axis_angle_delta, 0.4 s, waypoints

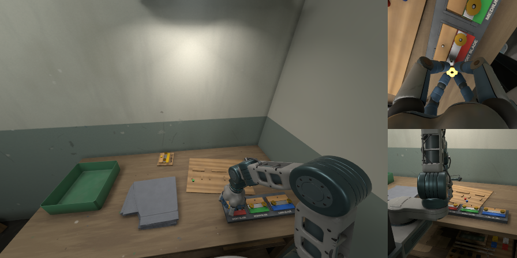R 365 -81 75, -1 0 -100, -90 43 0, 18, tips 0 -19 156, 18 0 156, 0 18 157, -18 0 156. Base. Camera 30 152 770, 85 -10 -52, -12 -99 0

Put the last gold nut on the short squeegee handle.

position: 0.5 -1.0 -0.2; rotation: 0.34 0.15 -0.93 0.2; gripper: 0.3; thumb: 0.0 0.9 -0.4; index: -1.5 0.0 -0.8; middle: 0.0 -1.6 -0.8; ring: 1.6 0.0 -0.8
base: 0.0 0.0 0.0
